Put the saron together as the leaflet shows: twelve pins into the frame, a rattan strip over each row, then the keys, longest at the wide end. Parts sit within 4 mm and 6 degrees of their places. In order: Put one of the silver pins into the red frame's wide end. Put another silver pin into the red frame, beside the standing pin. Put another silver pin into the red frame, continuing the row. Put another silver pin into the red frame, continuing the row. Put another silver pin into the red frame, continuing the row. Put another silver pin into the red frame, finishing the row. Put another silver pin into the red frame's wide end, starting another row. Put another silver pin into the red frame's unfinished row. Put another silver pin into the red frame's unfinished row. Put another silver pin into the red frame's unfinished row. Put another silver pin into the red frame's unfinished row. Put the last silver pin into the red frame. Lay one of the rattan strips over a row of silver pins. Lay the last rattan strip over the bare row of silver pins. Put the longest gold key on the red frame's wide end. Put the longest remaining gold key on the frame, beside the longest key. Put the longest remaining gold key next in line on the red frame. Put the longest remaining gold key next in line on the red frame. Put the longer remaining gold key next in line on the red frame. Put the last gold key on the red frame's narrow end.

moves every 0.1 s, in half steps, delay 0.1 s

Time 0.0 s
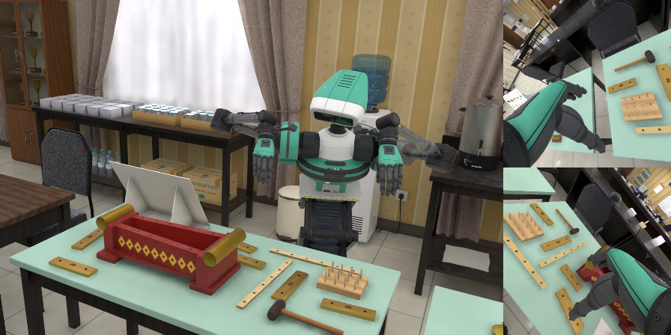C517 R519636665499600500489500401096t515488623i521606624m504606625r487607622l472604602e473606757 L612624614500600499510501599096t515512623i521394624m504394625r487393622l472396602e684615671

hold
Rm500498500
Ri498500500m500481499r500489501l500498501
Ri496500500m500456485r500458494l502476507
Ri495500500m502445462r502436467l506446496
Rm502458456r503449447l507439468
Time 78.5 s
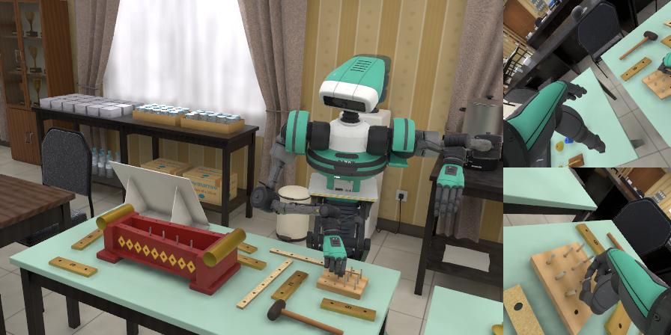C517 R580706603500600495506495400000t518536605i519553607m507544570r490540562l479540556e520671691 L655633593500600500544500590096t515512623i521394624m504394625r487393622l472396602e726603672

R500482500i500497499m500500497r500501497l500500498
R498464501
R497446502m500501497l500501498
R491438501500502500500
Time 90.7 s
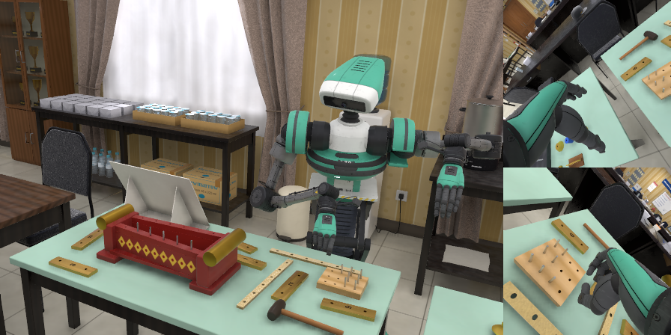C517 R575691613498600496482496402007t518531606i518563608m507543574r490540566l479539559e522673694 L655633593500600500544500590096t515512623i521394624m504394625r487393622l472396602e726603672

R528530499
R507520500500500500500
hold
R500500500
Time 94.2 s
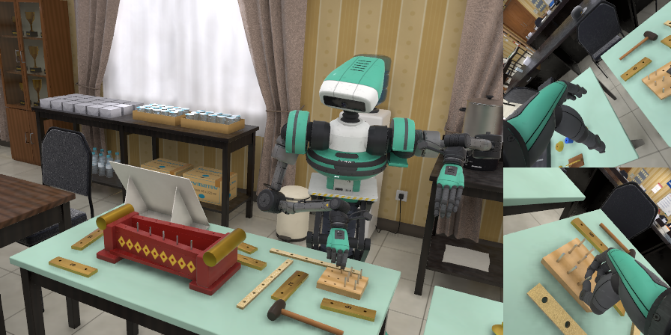C517 R585702612500600496485496401000t518536605i519553607m507544566r490540559l479540553e527675696 L655633593500600500544500590096t515512623i521394624m504394625r487393622l472396602e726603672

R472438496500504500500r500501499l500501499
R451444493501506502500
R426448492501510502500
R408450489500512500500
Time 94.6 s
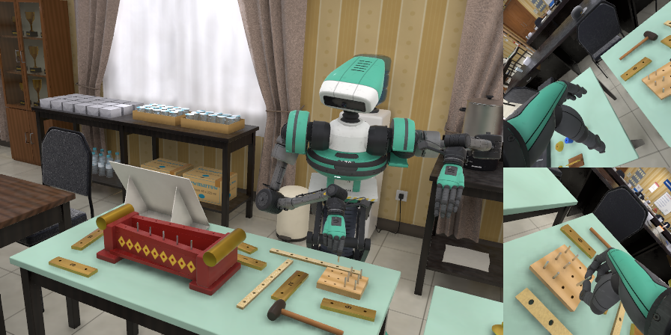C517 R579690612499600495482495402000t518536605i519553607m507544565r490541558l478541552e525673692 L655633593500600500544500590096t515512623i521394624m504394625r487393622l472396602e726603672

R400454487500512500500
R400454487500514500500
R400454487501514502500e455478500
R400452487501514502500
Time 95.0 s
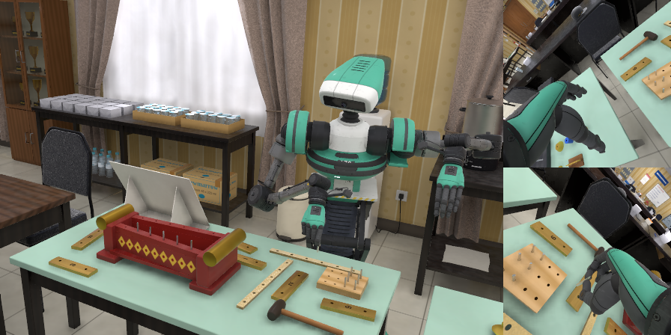C517 R559679609499600495473495404000t518536605i519553607m507544565r490541557l478541552e517670694 L655633593500600500544500590096t515512623i521394624m504394625r487393622l472396602e726603672

R400452487501512502500
R400454487500512500500
R399458490498514501500
R396462492499514503500
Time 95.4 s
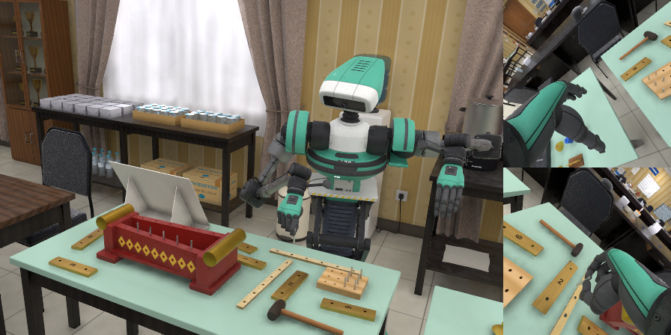C517 R537669607499600496464496407000t518536605i519553607m507544565r490541557l478541552e508665694 L655633593500600500544500590096t515512623i521394624m504394625r487393622l472396602e726603672

R395468498501514502500
R392472502500514500500
R391480507500514500500
R391488512501514502500
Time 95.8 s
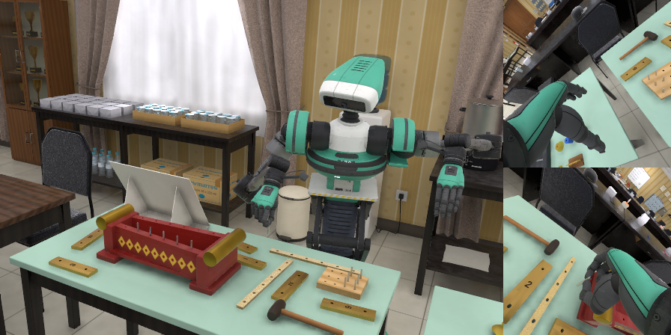C517 R515662606498600496454495411000t518536605i519553607m507544565r490541557l478541552e501661696 L655633593500600500544500590096t515512623i521394624m504394625r487393622l472396602e726603672

R391494514501514502500e470480535
R390498517498514501500e472482539
R390500520498514501500
R391502522501514502500
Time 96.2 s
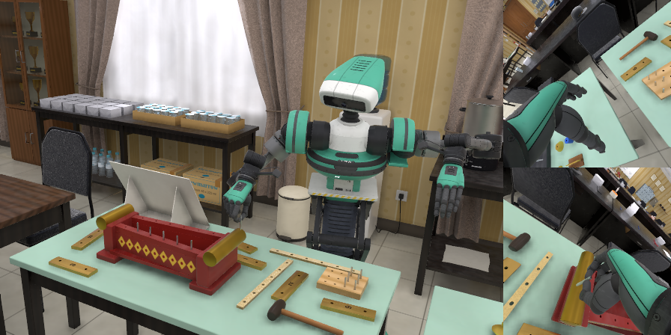C517 R491660609498600496446495416000t518536605i519553607m507544565r490541557l478541552e495657703 L655633593500600500544500590096t515512623i521394624m504394625r487393622l472396602e726603672

R390498520501514502500
R391498522500514500500
R393500525500514500500
R393500529499514503500
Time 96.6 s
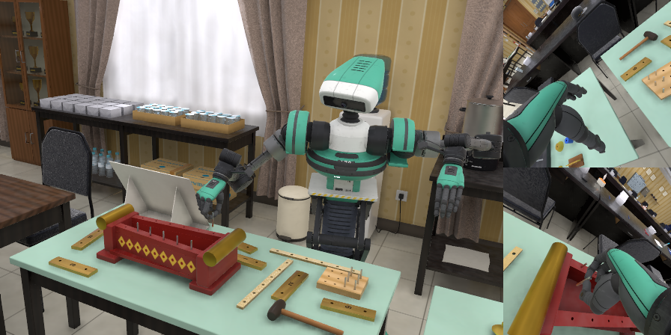C517 R468660614498600496438496422000t518536605i519553607m507544565r490541557l478541552e492654708 L655633593500600500544500590096t515512623i521394624m504394625r487393622l472396602e726603672

R395500536499512503500
R397500539501512502500
R397498543501514502500
R399498547498514501500
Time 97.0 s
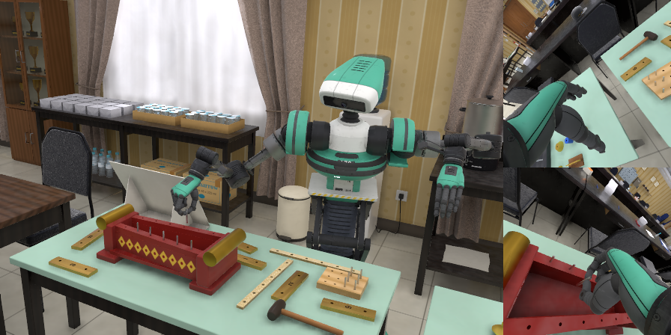C517 R445660621497600497431496428000t518536605i519553607m507544565r490541557l478541552e489651711 L655633593500600500544500590096t515512623i521394624m504394625r487393622l472396602e726603672

R402500550498514501500
R403500552501514502500
R403500552501514502500
R402498550501514502500
